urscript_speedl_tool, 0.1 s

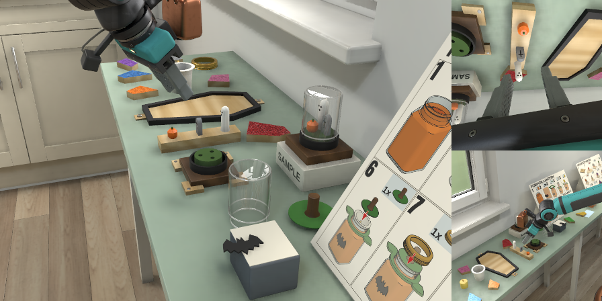R -84 277 744, 41 85 32, -62 0 79, 40. Camera 392, 0 47 88, 100 0 0

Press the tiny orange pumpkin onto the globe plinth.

speedl(in_tool([0.094, 0.018, 0.092, 0.00, 0.00, 0.00]), a=5)
rq_move(176)
